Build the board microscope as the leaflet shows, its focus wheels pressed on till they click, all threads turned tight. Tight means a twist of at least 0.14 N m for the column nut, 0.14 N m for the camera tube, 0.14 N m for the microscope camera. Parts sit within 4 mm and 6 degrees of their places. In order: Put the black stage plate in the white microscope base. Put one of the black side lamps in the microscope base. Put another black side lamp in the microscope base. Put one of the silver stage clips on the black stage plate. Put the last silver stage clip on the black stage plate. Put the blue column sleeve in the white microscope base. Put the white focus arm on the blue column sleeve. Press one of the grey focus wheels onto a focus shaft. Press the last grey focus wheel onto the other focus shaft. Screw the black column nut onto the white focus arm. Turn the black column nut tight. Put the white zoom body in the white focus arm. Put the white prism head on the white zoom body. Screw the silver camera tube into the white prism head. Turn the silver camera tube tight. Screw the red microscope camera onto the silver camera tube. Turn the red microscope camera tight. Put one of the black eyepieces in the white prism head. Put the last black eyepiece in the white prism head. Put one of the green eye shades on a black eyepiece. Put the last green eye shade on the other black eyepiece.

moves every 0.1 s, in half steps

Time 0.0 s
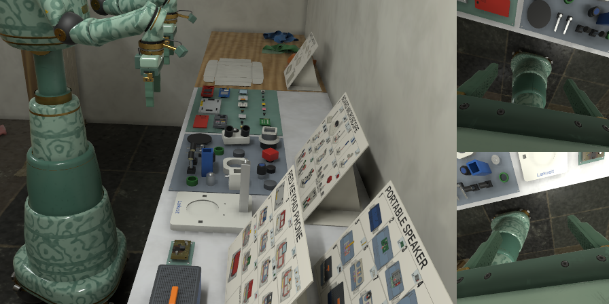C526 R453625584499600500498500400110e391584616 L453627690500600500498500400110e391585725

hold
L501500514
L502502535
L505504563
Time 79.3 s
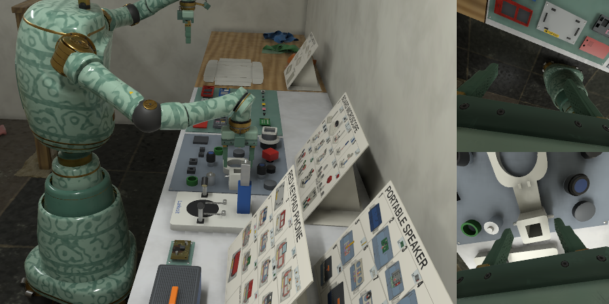C526 R515691610499600501600501503069e451634577 L462636800499600500509500400110e399613813

R500532497
R500526500
R499520502
R499512502
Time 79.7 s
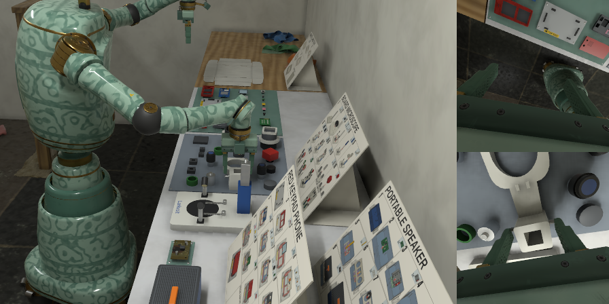C526 R515696610499600501600501503069e450637578 L462636800499600500509500400110e399613813

R498506499
hold
hold
R500498500500500500460
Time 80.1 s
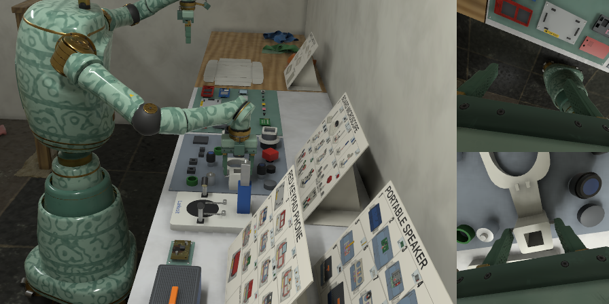C526 R515697610499600501600501503069e450637578 L462636800499600500509500400110e399613813

R500498500500500500460
R500498500500500500460
R499498502500500500490
R499498502500500500490
R500498500500500500490
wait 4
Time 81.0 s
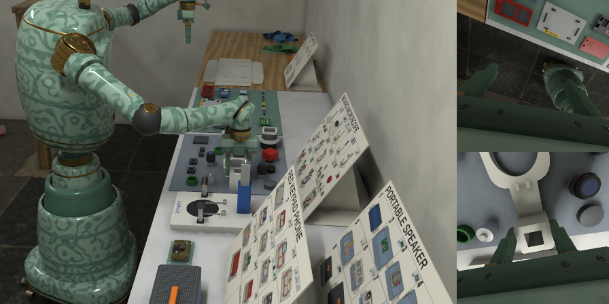C526 R516697610499600500600501503054e450637579 L462636800499600500509500400110e399613813

R498478496
R499454489500494500500
R500426474501476498500
R498408458501456498500
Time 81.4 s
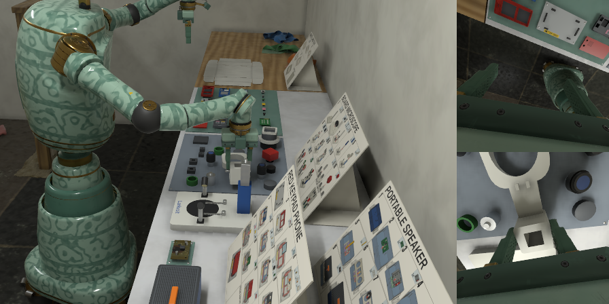C526 R515688607500600500599500511054e450633576 L462636800499600500509500400110e399613813

R500394446500440500500
R502392440500432500500
R503394436500428500500
R502394432500428500500
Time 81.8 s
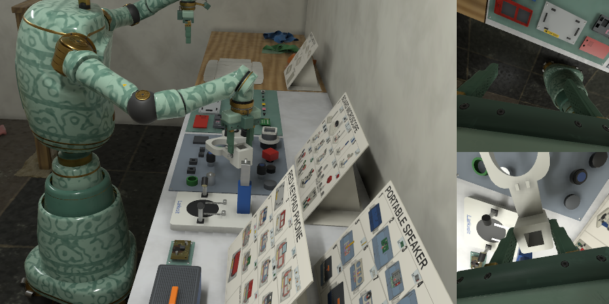C526 R516666595500600500582501557054e449624570 L462636800499600500509500400110e399613813

R501396429501428498500
R503398427501428498500
R501406426500430500500
R501418426500436500500e501446493
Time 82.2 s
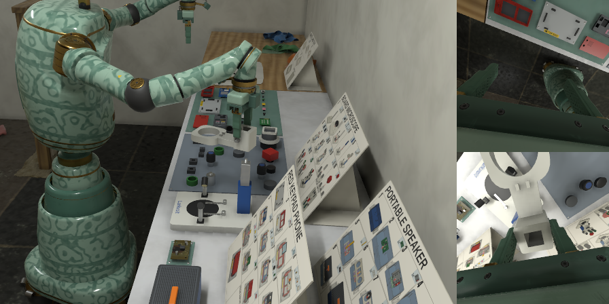C526 R517645579500600500541500591054e449614567 L462636800499600500509500400110e399613813

R500444433500448500500e496454492
R501472442500460500500e495474496
R500514456500470500500e492502494
R498546470500478500500e489524491
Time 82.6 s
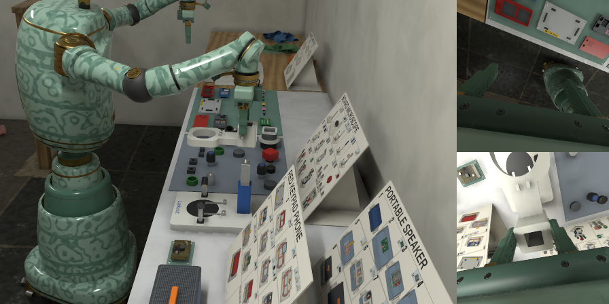C526 R517640567500600500510500600054e448609565 L462636800499600500509500400110e399613813

R498558483500488500500e491532492
R498548496e495526496
R497526500e498512499
hold
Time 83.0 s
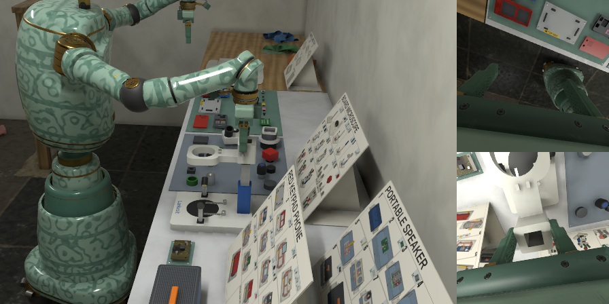C526 R517650565501600500504500600054e446614564 L462636800499600500509500400110e399613813

hold
hold
R499496502500498503500
hold
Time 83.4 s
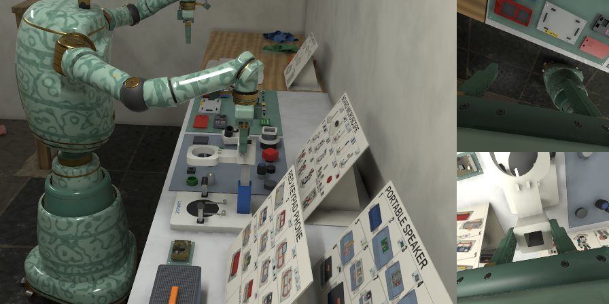C526 R517650565500600500504500600054e447614564 L462636800499600500509500400110e399613813

R499498502
R499500502
R499502502
R497504500
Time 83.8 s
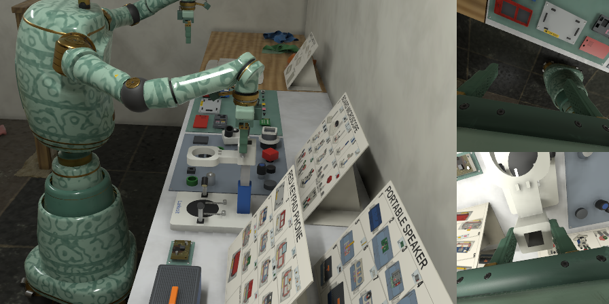C526 R517651565500600500504500600054e447614565 L462636800499600500509500400110e399613813

R497506500499500502500
R497504500
R499504502
R498504499
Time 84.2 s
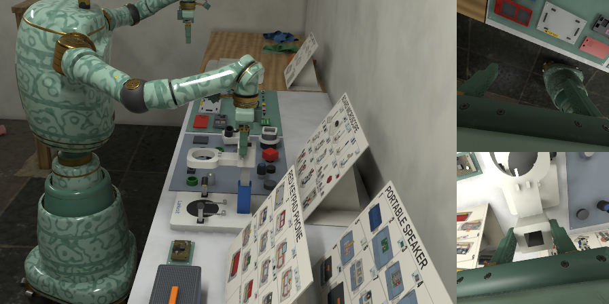C526 R517653565500600500504500600054e447615564 L462636800499600500509500400110e399613813

R498502499
hold
hold
R499510502
R499522502
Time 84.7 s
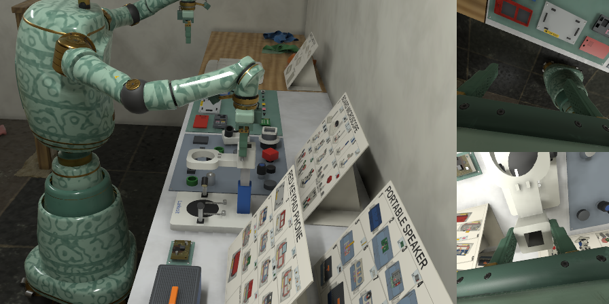C526 R517654565499600500504500600054e447616564 L462636800499600500509500400110e399613813

R500534500
R500542500502500501500
R499546502
R499546502
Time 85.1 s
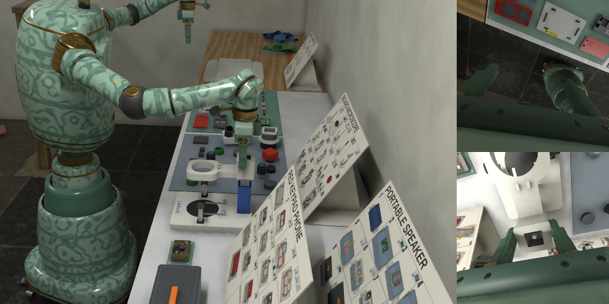C526 R517664565499600500504500600054e446620564 L462636800499600500509500400110e399613813

R499534502
R499518502
R499506502
R499502502
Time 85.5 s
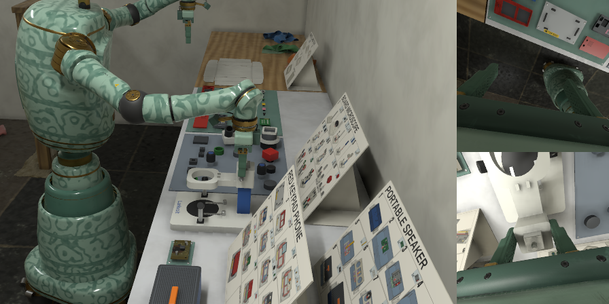C526 R517669565499600500504500600054e445623565 L462636800499600500509500400110e399613813

hold
hold
R499500502500500500511
hold
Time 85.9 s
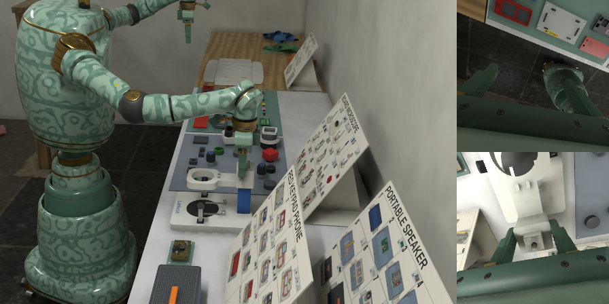C526 R517670565499600500504500600065e445623565 L462636800499600500509500400110e399613813

R498500499
hold
R498490499
R498474499
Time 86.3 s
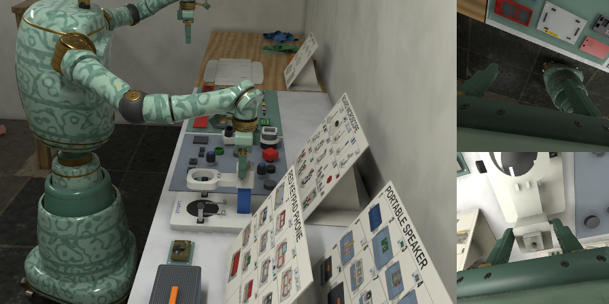C526 R517670565499600500504500600065e445623565 L462636800499600500509500400110e399613813

R499456504500502500500
R497440513503506500500
R494442536507518498500
R491456562511530499500
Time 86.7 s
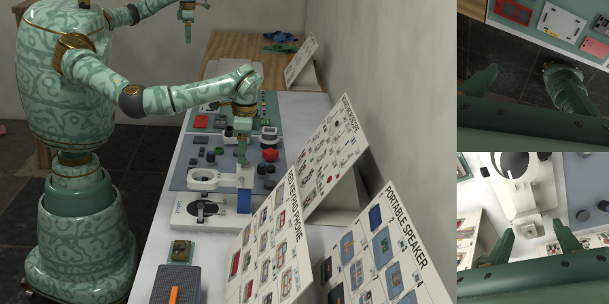C526 R516658569500600502510498599065e445618564 L462636800499600500509500400110e399613813

R489476586517542498500
R488498604521554499500
R486514612526562503497
R487526614527562504500
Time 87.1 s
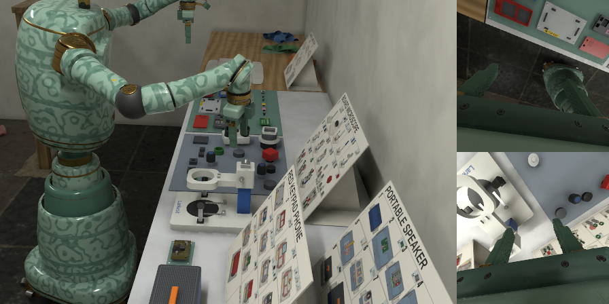C526 R514656590504599515546484587065e444619562 L462636800499600500509500400110e399613813

R490534610529560506500
R491538609531560510500
R494542606531560512497
R495548604530560514500
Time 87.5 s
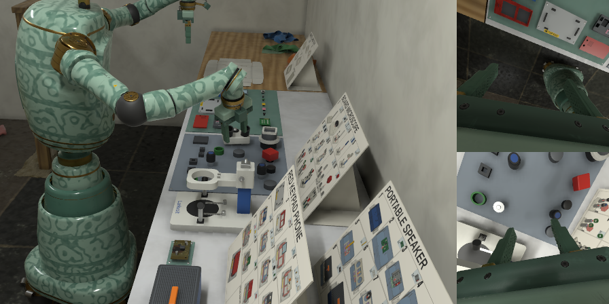C526 R512664613509594533580474554059e443625563 L462636800499600500509500400110e399613813

R496552603531558515500
R498556601532556518500
R503562598534556522500
R505564595534554522500
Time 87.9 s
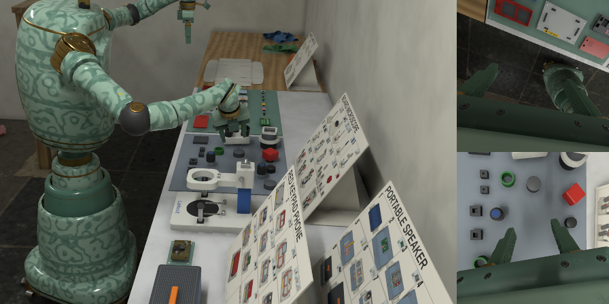C526 R512676634513586548598480509059e444634569 L462636800499600500509500400110e399613813

R509568590532550524500
R510572586529546524500e506548543
R512570574522534518500
R513562560514520509500
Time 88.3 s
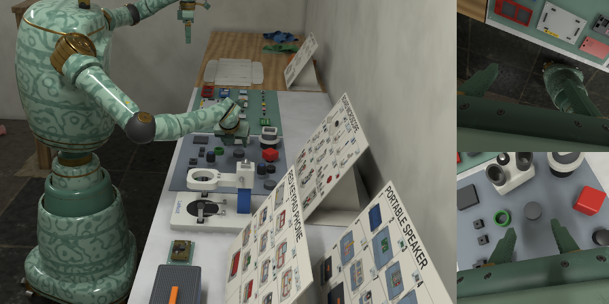C526 R515691653517578560597498475059e446644578 L462636800499600500509500400110e399613813

R508544540
R503522518
hold
hold
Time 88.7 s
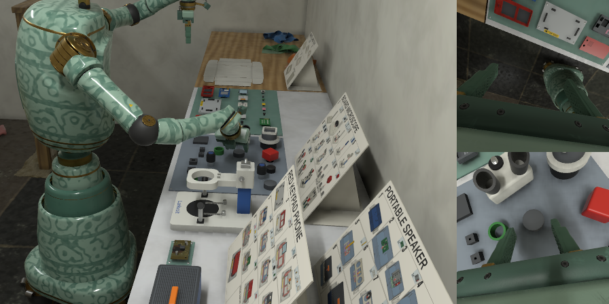C526 R516697658518577562596500472059e446648583 L462636800499600500509500400110e399613813

hold
R501506506
R504514511502502501500
R506522518
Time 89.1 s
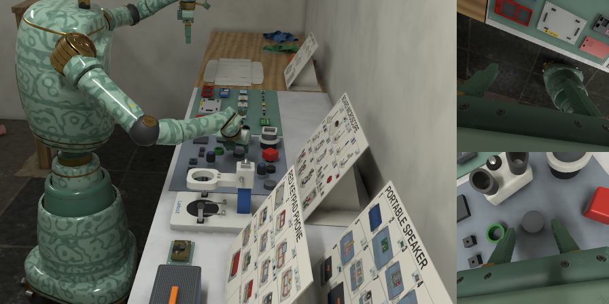C526 R517699659518576562596501471059e447648584 L462636800499600500509500400110e399613813

R506526521500500500500
R505522517
R503516513
R501508508
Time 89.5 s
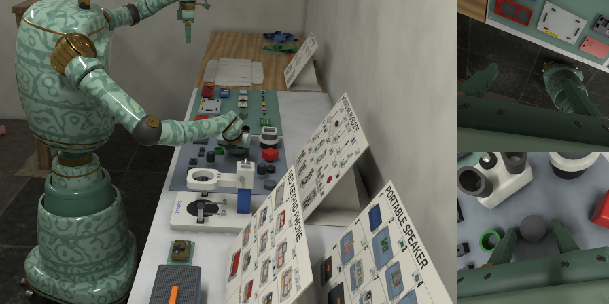C526 R517704663518576562596501471059e448650589 L462636800499600500509500400110e399613813

R501504506
hold
hold
R498498499500500500460
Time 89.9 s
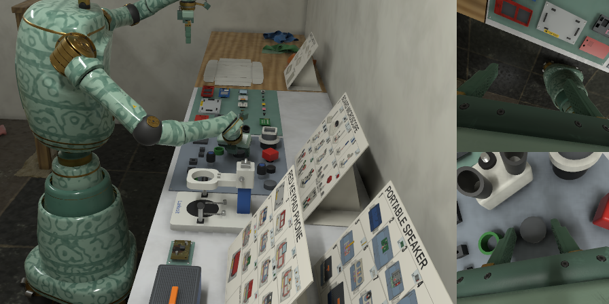C526 R518704664518576562596501471059e448651590 L462636800499600500509500400110e399613813

R498498499500500500460
R500500500500500500460
R500500500500500500490
R500498500500500500490
R500498500500500500490
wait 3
R498500499
hold
hold
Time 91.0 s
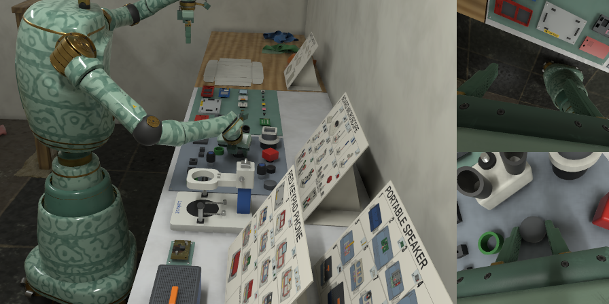C526 R518704663518576562596501471041e448651590 L462636800499600500509500400110e399613813

R499478502502504501500 L513510487500500497500
R499454504505508507500 L528524472e522514492
R502432510515522523500 L547536455501502493500e530518488
R505418519528538538500 L562546442501504486478e541530482
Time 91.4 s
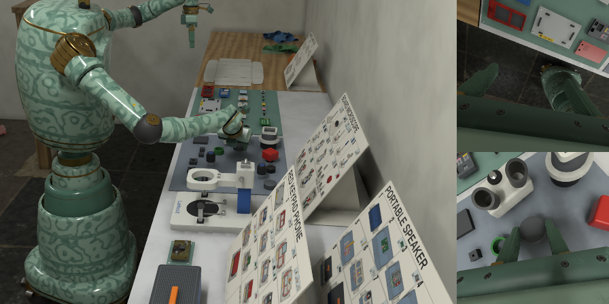C526 R518696665518574564593510463041e449648588 L468641794502600500509500400110e403616811

R505410525535548549500 L573554433500506482500e545538477
R506410531540550556500 L577558428501506480468
R505410535539548560500 L581560426499506479500
R507412536539544563500 L581562426499506479491
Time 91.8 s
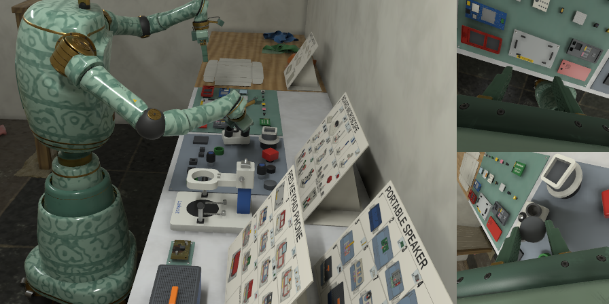C526 R519676671516562577561555443041e451643587 L484654779515599500505499400067e414626805

R507414536538542564500 L581560426501506477500
R508414538537538566500 L578560427502504478500
R507412539537536569500 L572558430501504480500
R508412540537532572500 L566554438501504483500
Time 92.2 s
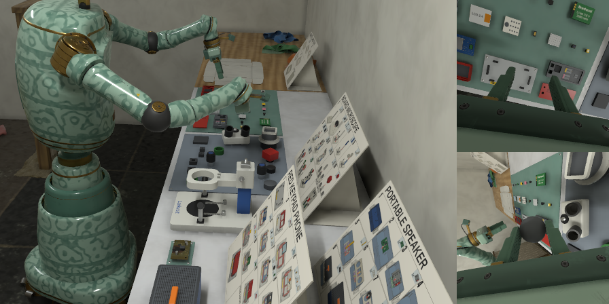C526 R521658679513546588507588453041e455638589 L501667764529596499501499400058e424640792

R508414540536528570500e520470516 L551546454502502488500
R508418538531524564500 L532536467501500493500
R506430533520514545500 L515518481
R506448528511506522500 L504504495
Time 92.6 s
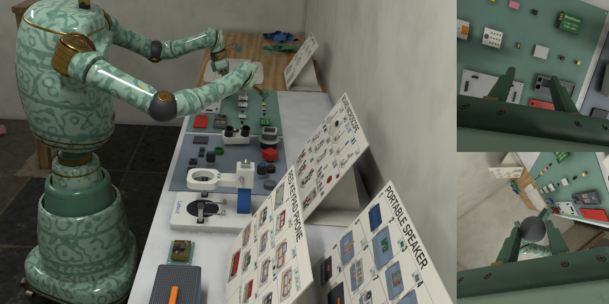C526 R523641687510532594460588474041e460632593 L509675756534594500500500400058e428645784

R502472517504504508500
R499490504502502501500
R498498499
hold
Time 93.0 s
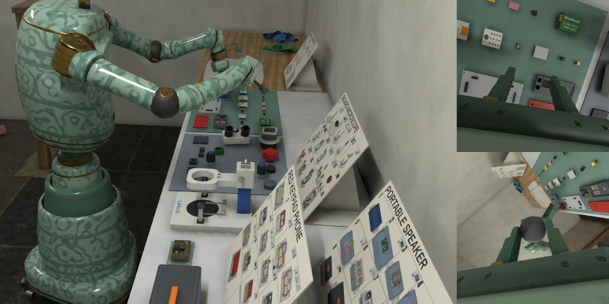C526 R524637689511531595456587477041e460631594 L509675756534594500500499400058e428645784

hold
hold
hold
R499498502 L499498502
hold
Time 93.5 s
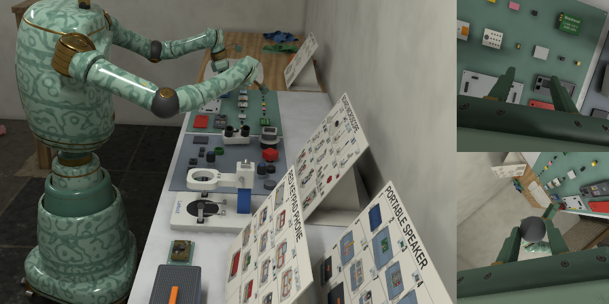C526 R524637689511531595457587477041e460631594 L509675756534594500500500400058e428645784

L499498502
hold
hold
B501498497
B503491487
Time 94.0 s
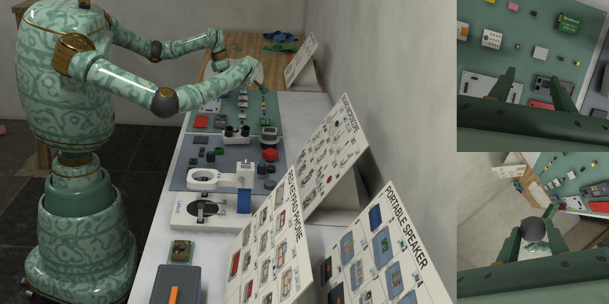C526 R524637688511531594457587477041e460631594 L510675755534594499500499400058e428645784

B506481474
B509471460
B511462448
B513455439
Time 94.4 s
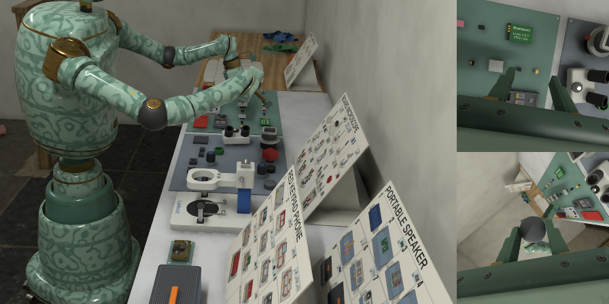C526 R530637653524531592454587483041e455631572 L525675722534594495486499401058e444645764

R497498497 B514450432
B514447427
B514445425
B514446427
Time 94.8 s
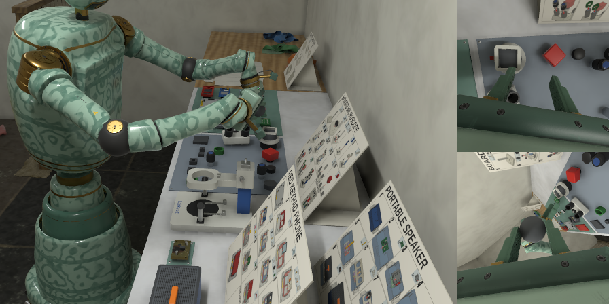C526 R528637595543531585451587493041e438631533 L538675663532594488465500406058e469645723

B514450432
B513455439
B511463449
B509472461
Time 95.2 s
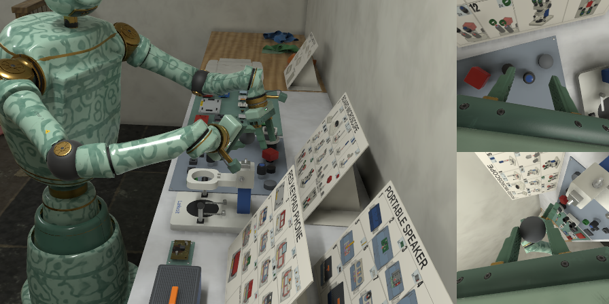C526 R518637550557530576451587502041e417631503 L539675615529594483450500414058e482645684

B506482475
B503491488
hold
hold
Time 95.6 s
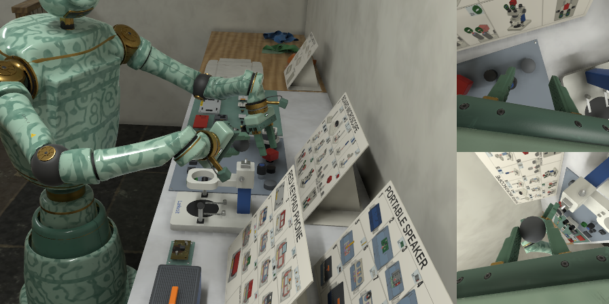C526 R515637542560531574451587503041e411631496 L539675607529594482447500415058e485645674

hold
hold
L497520503
L496546507
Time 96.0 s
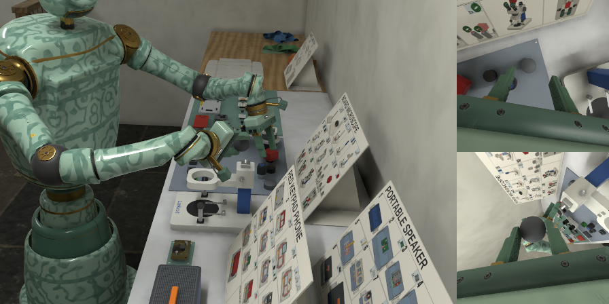C526 R515637542559531574451587503041e411631496 L539678607529594482447500415058e484646674

L495572509
L498586506
L503578503
L507558498
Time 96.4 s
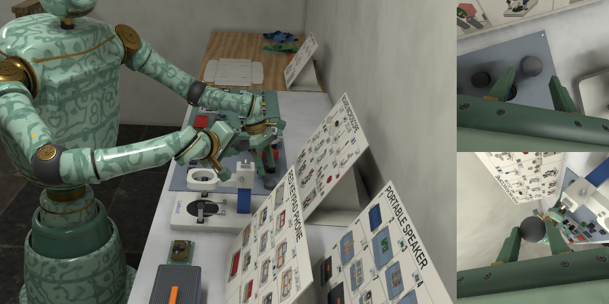C526 R515637543559531574451587503041e411631496 L539694608528594482447499415058e480652675

L505532497
hold
hold
L499498502
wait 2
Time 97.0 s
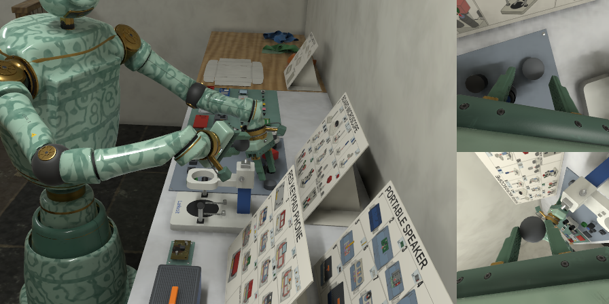C526 R515637543559531574451587503041e411631496 L540697608529594481447499415058e479654674

L498498499
L498498496
hold
hold
hold
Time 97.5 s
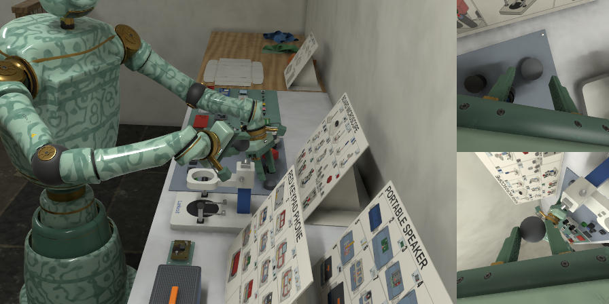C526 R515637543559531574451587503041e411631496 L540697607529594482447500415058e479654674

L503506500
L506516499502498501500
L507524498
L508528494501500498500
